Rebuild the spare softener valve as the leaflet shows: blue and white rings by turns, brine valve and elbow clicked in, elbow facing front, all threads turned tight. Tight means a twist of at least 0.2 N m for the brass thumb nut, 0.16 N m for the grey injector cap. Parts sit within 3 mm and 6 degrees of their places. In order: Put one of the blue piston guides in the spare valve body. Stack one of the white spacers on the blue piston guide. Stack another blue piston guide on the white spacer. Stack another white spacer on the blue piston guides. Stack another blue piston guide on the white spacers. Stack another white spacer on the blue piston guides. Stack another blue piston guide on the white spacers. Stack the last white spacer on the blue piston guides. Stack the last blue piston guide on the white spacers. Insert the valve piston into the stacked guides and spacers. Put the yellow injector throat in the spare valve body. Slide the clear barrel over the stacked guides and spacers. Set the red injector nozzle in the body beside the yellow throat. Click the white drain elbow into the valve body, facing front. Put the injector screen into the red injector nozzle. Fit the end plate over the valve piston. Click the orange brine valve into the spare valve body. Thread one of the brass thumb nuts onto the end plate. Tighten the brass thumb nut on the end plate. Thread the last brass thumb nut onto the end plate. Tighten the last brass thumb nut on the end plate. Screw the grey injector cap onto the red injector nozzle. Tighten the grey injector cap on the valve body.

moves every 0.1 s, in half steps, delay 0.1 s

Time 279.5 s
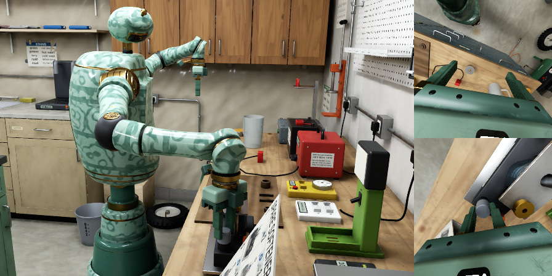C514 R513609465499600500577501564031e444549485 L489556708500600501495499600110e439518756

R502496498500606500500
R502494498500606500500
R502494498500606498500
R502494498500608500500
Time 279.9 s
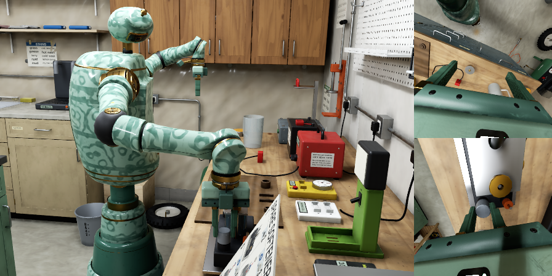C514 R513609465499600500600501492031e444546484 L489556708500600501495499600110e439519756

R502494498500600500500
R502494498500562500500
R502494498500524500500
hold
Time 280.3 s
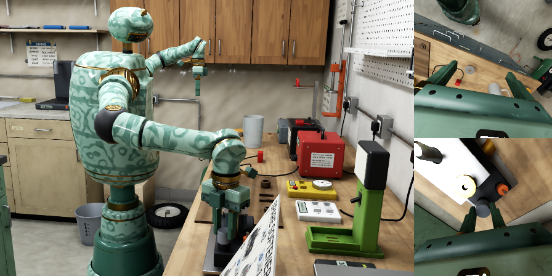C514 R513609465499600500579501439031e444544484 L489556708500600501495499600110e439519756

hold
R502494498500498500510
R502494498500498498509
R500498502500492500500
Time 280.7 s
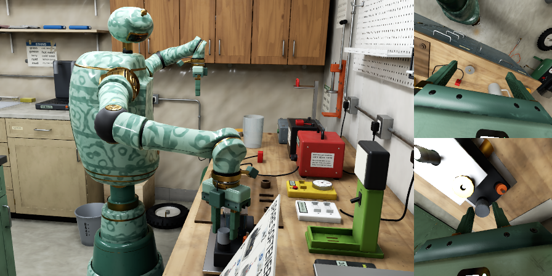C514 R514609465500600500579501438041e444544484 L489556708500600501495499600110e439518756

R498500502500454500500e498510502
R498500500500414500500
R498500500500394500500
R500500500500390500500
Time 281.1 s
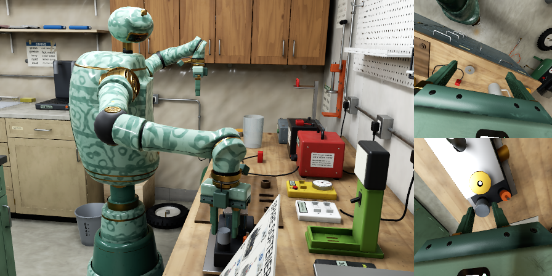C514 R513609465500600500597500476040e444546484 L489556708500600501495499600110e439518756

R500500500500390500500
R498500500500390500500
R498500502500388500500e497516504
R500500502500388500500
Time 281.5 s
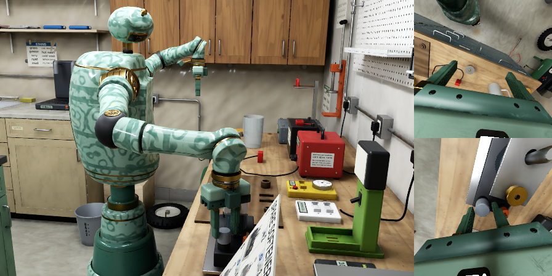C514 R513609465499600500584500554040e444548484 L489556708500600501495499600110e439518756

R500500500500390500500
R500498498500390498500
R498500500500390498500e497520506
R498500500498390500500
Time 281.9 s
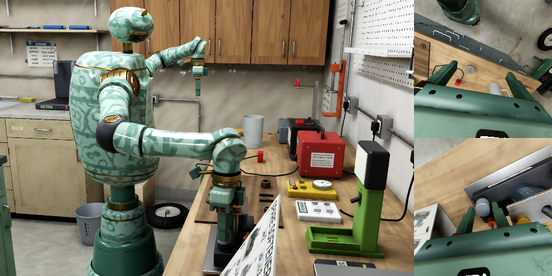C514 R514609465500600501519499598040e444551485 L489556708500600501495499600110e439519756

R500500502498390500500
R500498500500390500500
R498500500500390500500
R500498500500390500500e503522509
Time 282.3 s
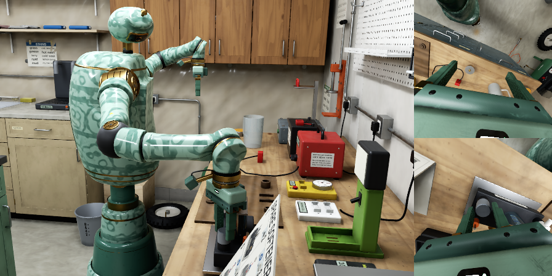C514 R513609465499600501442499581040e445555486 L489556708500600501495499600110e439519756

R500500502498390500500
R500500500498390500500
R500500500500390500500
R498500500500390500500e507520509
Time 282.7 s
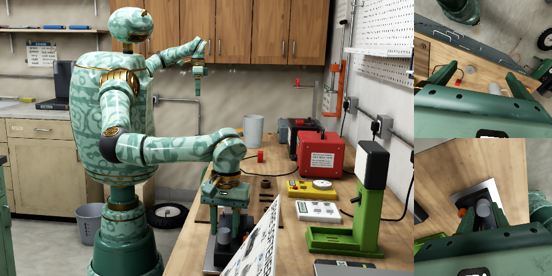C514 R513609465499600500401499514040e445559488 L489556708500600501495499600110e439519756

R498500500500390498500
R500500500500390498500
R500500500500390500500
R500500500500396500500e507516509
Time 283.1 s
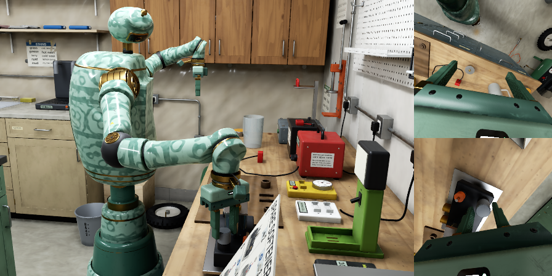C514 R514609465500600501422500438040e446562490 L489556708500600501495499600110e439519756

R500498500500434500500
R500500500500476500500
R498498500
R498500500500500500485
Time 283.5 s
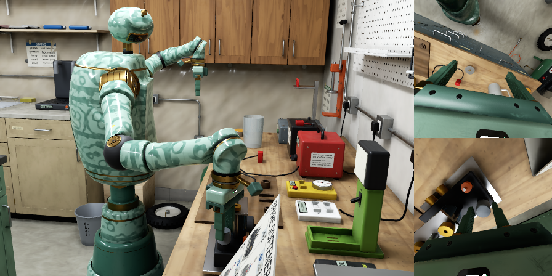C514 R514609465499600501452500412040e447564491 L489556708500600501495499600110e439519756

hold
R500500500
hold
R500500500500508500500
R500500500500546500490
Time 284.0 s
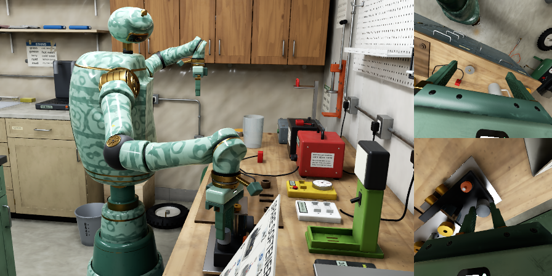C514 R513609465499600501452500412031e447564491 L489556708500600501495499600110e439519756

R500500500500586500500
R500500500500606500500e495490495
R500498500500610500500
R500498500500610500500
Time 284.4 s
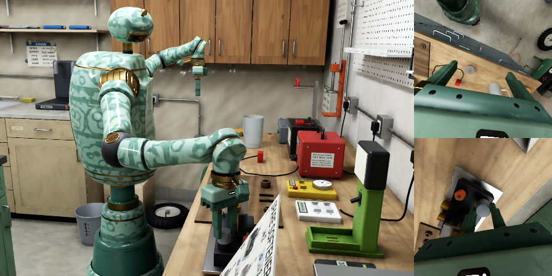C514 R513609465500600501415500448031e446562490 L489556708500600501495499600110e439519756

R500498500500610502500
R500498500500610502500e499484494
R500498500500610500500
R500498500500610500500
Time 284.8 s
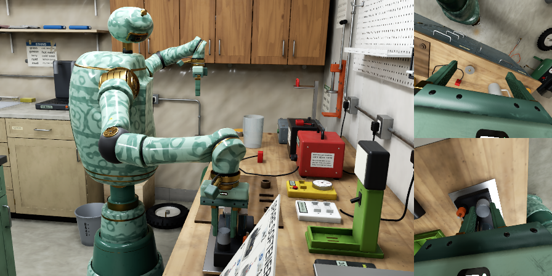C514 R513609465500600500403500526031e445559488 L489556708500600501495499600110e439518756

R502498500500612502500
R502498500502612500500e501484494
R502498500502610500500
R502496500500610500500
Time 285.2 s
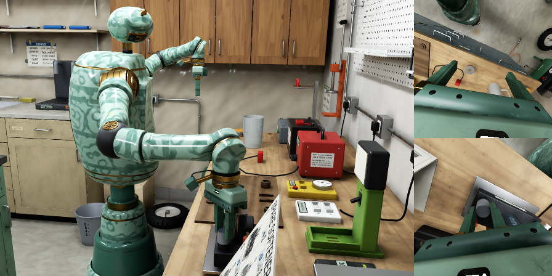C514 R513609465500600500453500588031e444555486 L489556708500600501495499600110e439518756

R502496500500610500500
R502496500502610500500e501486496
R502496500500612500500
R502496500500612500500
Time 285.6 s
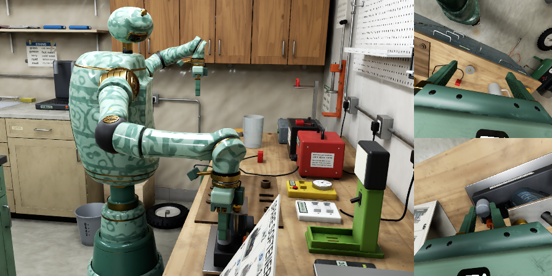C514 R513609465499600500531500595031e444551485 L489556708500600501495499600110e439519756

R502496500500610498500
R502496498500610498500
R502496498500610500500
R502496498500612500500e500494500
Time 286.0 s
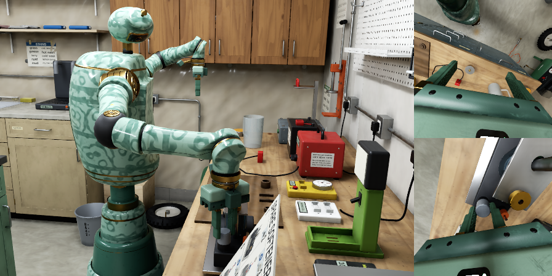C514 R513609465499600500590501543031e444547484 L489556708500600501495499600110e439519756

R502496498500604500500
R502496500500568500500
hold
hold
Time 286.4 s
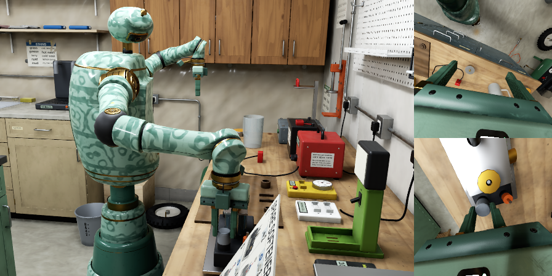C514 R513609465499600500597501478031e444546484 L489556708500600501495499600110e439519756

hold
R502496502500502498510
hold
hold
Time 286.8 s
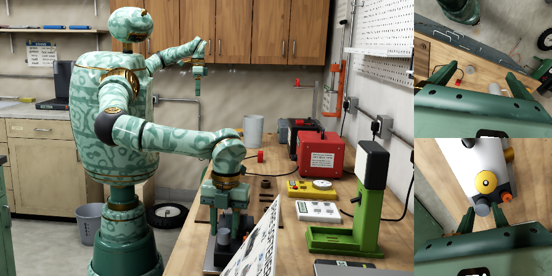C514 R513609465499600500597501475041e444546484 L489556708500600501495499600110e439519756

hold
hold
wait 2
R500488500
R500476500
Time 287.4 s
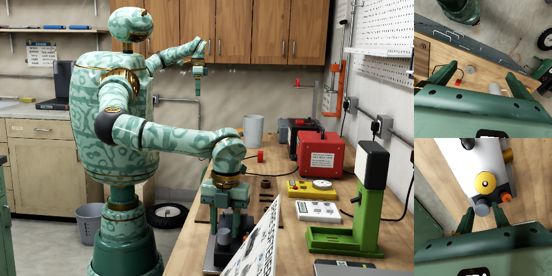C514 R513609465500600500597501475041e444546484 L489556708500600501495499600110e439519756

R500472500500496500500
R498474500500490500506
R500472500500482500500
R500466502500474500506
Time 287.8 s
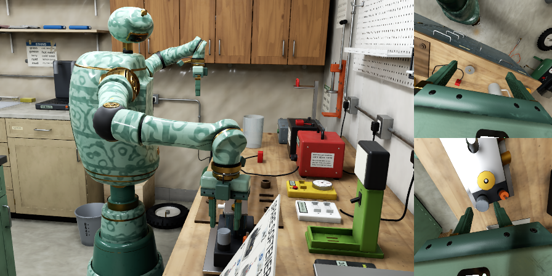C514 R513603465500600500598500479047e444543483 L489556708500600501495499600110e439519756

R498460500500468500500
R498456500500464500506
R498456500500462500500
R498456500500462500506
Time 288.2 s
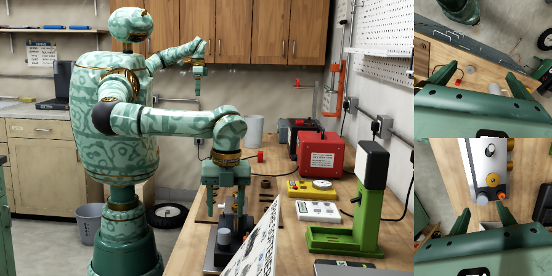C514 R513595465500600500600500504059e443539483 L489556708500600501495499600110e439519756

R494458501500462500500
R487460502500464500504
R481466503500468500500
R481472503500472500500
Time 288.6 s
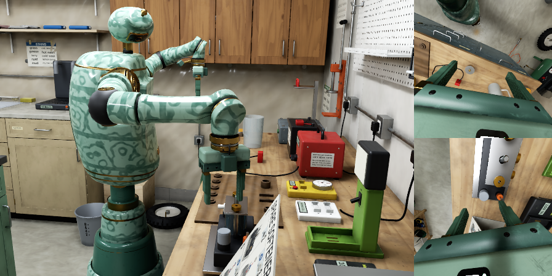C514 R512586465500600500595500530069e442533482 L489556708499600501495499600110e439519756

R484482501500480500500
R490490500500488500500
R494496499502494500500
hold
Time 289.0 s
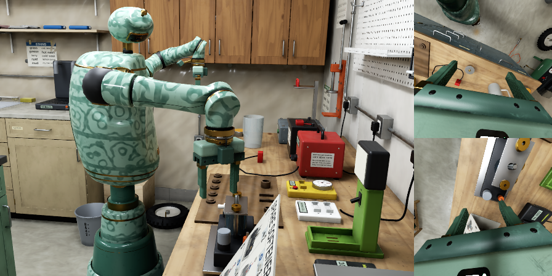C514 R509583466500600500590500543069e439521482 L489556708500600501495499600110e439519756

hold
hold
hold
hold
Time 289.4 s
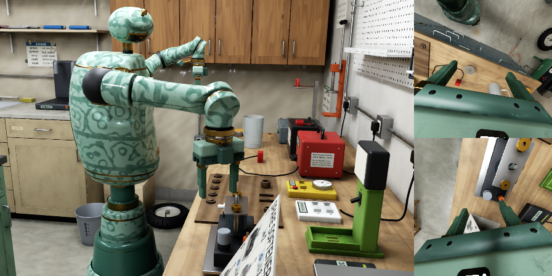C514 R509583466500600501590500543069e439521482 L489556708500600501495499600110e439519756

hold
hold
hold
hold
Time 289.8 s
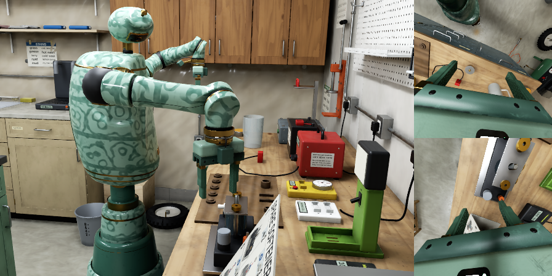C514 R509583465500600501590500543069e439521482 L489556708500600501495499600110e439519756

done
